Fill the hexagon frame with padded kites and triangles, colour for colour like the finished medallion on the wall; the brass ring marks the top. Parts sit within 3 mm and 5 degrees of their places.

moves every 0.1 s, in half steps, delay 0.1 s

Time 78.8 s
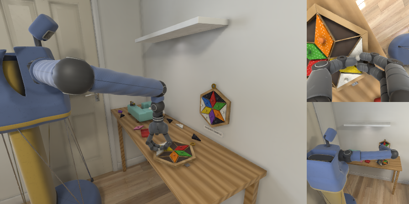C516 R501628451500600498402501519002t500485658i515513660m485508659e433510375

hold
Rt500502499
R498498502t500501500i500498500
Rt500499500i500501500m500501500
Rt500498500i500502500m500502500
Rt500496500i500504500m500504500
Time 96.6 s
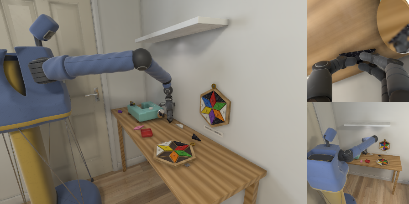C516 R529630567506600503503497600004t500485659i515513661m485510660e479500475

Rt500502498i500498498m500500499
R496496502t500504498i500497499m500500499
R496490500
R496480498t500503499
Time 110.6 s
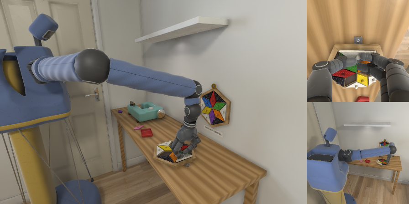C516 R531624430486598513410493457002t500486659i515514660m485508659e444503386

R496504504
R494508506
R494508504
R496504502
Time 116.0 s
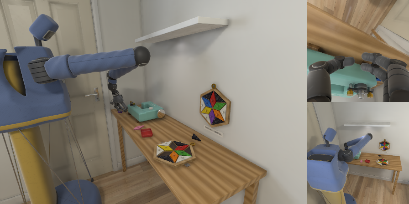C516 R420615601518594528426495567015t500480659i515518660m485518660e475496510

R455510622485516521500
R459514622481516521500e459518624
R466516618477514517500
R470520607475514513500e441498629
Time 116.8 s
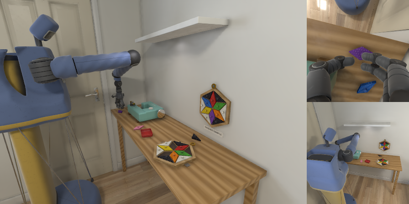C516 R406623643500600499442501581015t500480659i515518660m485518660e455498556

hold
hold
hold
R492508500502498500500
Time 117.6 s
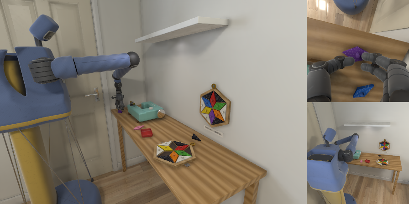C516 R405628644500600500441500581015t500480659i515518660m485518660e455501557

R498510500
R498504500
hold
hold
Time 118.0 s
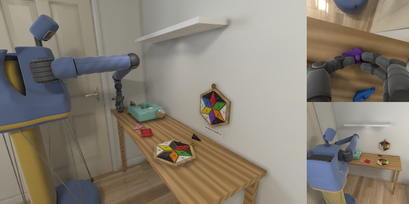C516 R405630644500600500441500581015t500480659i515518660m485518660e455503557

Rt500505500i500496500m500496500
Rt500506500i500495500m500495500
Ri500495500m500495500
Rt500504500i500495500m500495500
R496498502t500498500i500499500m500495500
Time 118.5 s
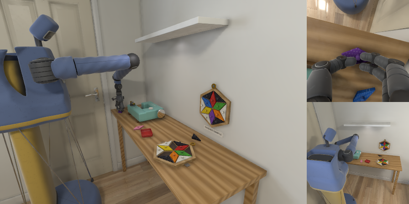C516 R405630644500600500441500581006t500485659i515514660m485514660e455503557

Rm500495500
Rm500495500
Rt500503499i500498499m500500499
R498498500t500504499i500497499m500500499
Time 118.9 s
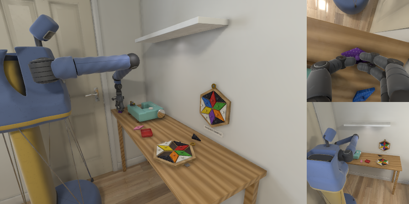C516 R405630644500600500441500581004t500483659i515513660m485508660e455503558

R498492498
R500482494t500503499i500496499
R503466486500496498500i500496498
R507452472502494498500
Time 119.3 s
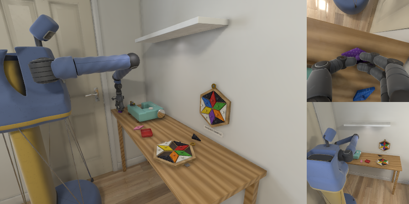C516 R405627643500600501440500580003t500485659i515513661m485509659e456500556

R515442447510490495500i500495498m500499500e536456434
R524438423519488489500e549446401
R531442404525484485500e552450381
R536452394525482483500e551462369
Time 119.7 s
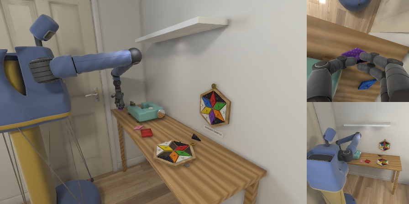C516 R410615629507599513433495574002t500485659i515513661m485508659e465490538

R540460388521480481500e547466362
R544468388517480479500e537476370
R548472386509480478500e531478371
R550474387505480478500e525480369
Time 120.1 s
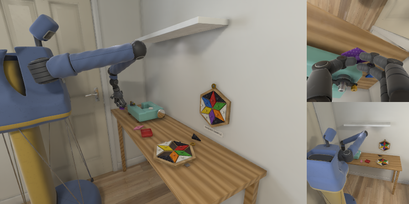C516 R419608608517595527424495564002t500485659i515513661m485508659e473483510

R554478385499480480500e517480371
R556480385493480480500e513482371
R558484385487480483500e507488370
R560486387485480487500e499492366
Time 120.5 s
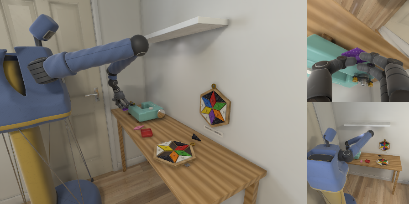C516 R432604584526592530415507552002t500485659i515513661m485508659e475479483

R564488389481480489500e495492362
R564488389481480489500e487496363
R566492389481480489500e481502363
R566494389480480491500e475510360
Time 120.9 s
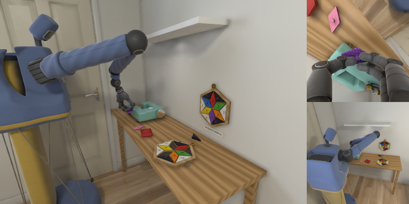C516 R447602557530593522409521535002t500485659i515513661m485508659e473478454

R566494389481480489500e469512360
R566496389483480489500e461520362
R566498389483480487500e455524363
R566500389483480487500e451532373
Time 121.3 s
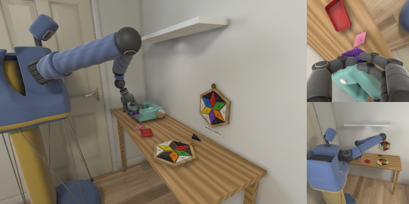C516 R460601536533593516407530520002t500485659i515513661m485508659e465481426

R564504389481480489500e447534377
R566504389480480491500e440538381
R566506389480480493500e436540386
R564506389480480495500e434542394
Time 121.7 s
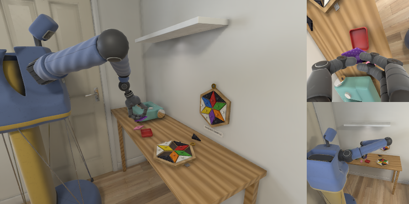C516 R477603509538592509407538499002t500485659i515513661m485508659e453489401

R564510389480478499500e433542404
R564512389480478505500e435544412
R562514389481478511500e440540427
R560518389483478517500e445534437
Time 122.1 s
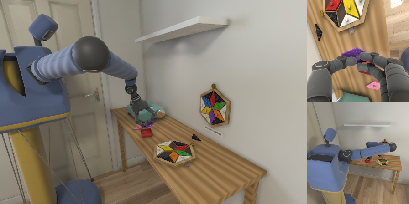C516 R490606485533594502408532479002t500485659i515513661m485508659e439497382

R558520391487478521500e456528454
R556524393491478524500e468524468
R554530395492478528500e479518477
R548536398496478528500e494512496
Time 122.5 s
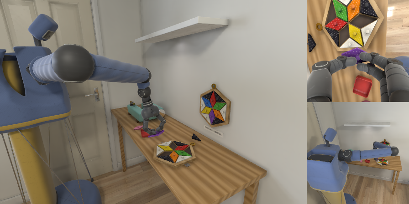C516 R501611465518598499408516464002t500485659i515513661m485508659e432502375

R541542410499480526500e504506502
R532544424501482520500e510506509
R521542447499488510500e510510509
R510534468500494502500e502518500
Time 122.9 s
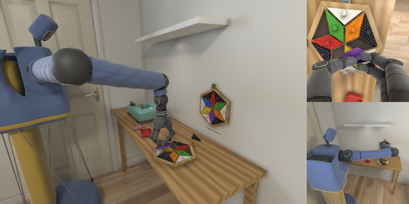C516 R509621446500600501413500451002t500485659i515513661m485508659e433503376

R501518486
hold
hold
hold
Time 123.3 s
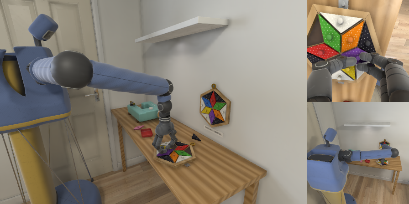C516 R510625443499600501413500450002t500485659i515513661m485508659e433505375

hold
hold
R498498500498498500500
R496500500496498502500
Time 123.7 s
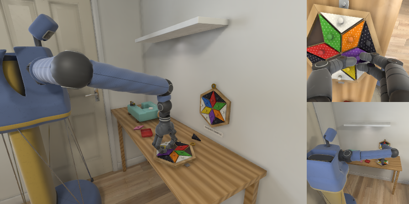C516 R510625443500600500414500450002t500485659i515513661m485508659e433505375

R496504502
R496506504
R496506502
R496504500
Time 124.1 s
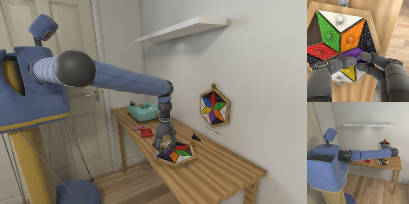C516 R509627444499600499414498449002t500485659i515513661m485508659e434505377

R498504500
R498502500
hold
hold
Rt500502500i500497499
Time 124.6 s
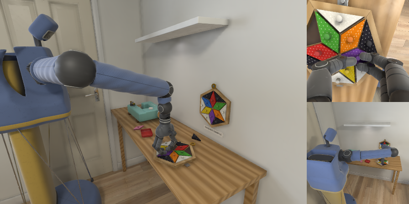C516 R510628444499600499414498449002t500485659i515513661m485508659e434505377

R496494500t500501500i500499500
Rt500498500i500502500m500502500
Rt500497500i500503500m500503500
R498496502t500495500i500504500m500505500
Rt500495500i500505500m500509501
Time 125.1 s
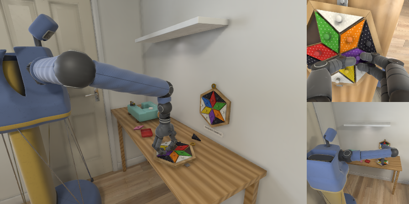C516 R509628444499600499414498449008t500482659i515516661m485510659e434505377

Rt500497499i500503499
hold
hold
R496492504m500501500
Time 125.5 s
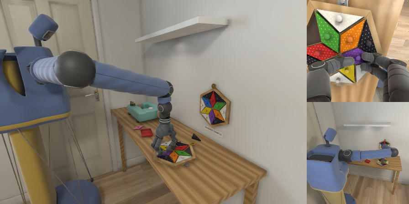C516 R509627444499600499414498449016t500480658i515519660m485518660e434505377

R493486510500502500500
R491476526
R486466543500504498500
R476458571500506494500
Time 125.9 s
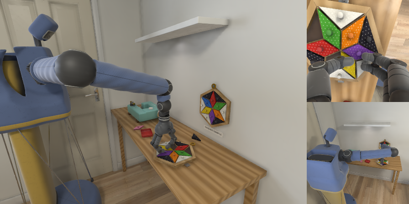C516 R508624449499600499413499451016t500479658i515519660m485518660e435504377

R465458594499508488500
R460460610499510482500e521482521
R458464616501512478500e523480523
R456468618505510476500e526482529
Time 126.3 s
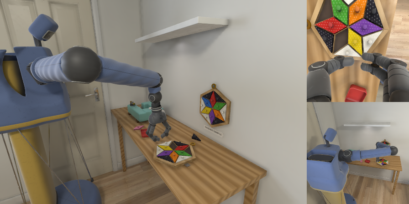C516 R501616470512599498410510457016t500479658i515519660m485518660e439500382

R456470618507510476500
R458470618509510476500
R458470618511510479500e541480552
R457468620513508483500e545478560
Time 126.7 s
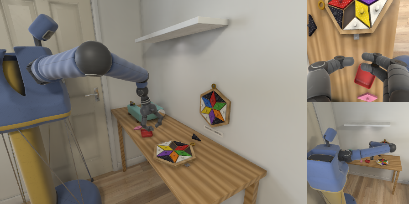C516 R493610495529596502411528465016t500479658i515519660m485518660e448496392

R457468620515508485500e546476569
R457470620515508489500e548476575
R457468622516508493500e548474583
R459468622516506499500e545478591
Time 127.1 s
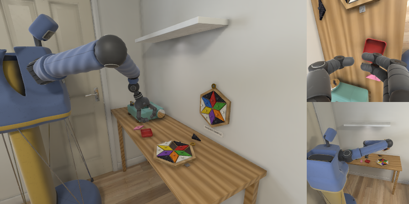C516 R485604520537592510412539474016t500479658i515519660m485518660e459489411

R459468622514506501500e543476592
R459468622514506503500e539476596
R459468622514506505500e533474596
R460470620514506507500e529480600
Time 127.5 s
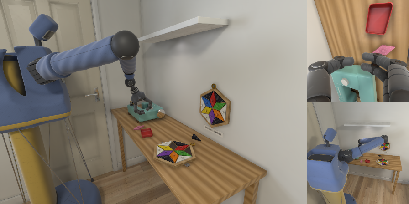C516 R477598546537591517410539482016t500479658i515519660m485518660e468483433

R457470622512506507500e527482600
R457472622512506507500e523486601
R459472624512506507500e519490599
R459474624512506507500e515492599
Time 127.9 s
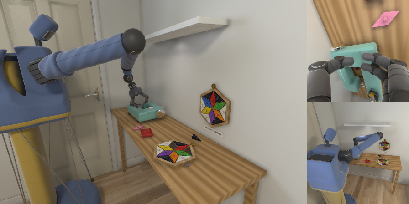C516 R468592572533592523407536489016t500479658i515519660m485518660e473478457

R457476624512506507500e509488603
R457478624512506507500e507496599
R457478624512506507500e503500598
R455484622510506509500e501506598
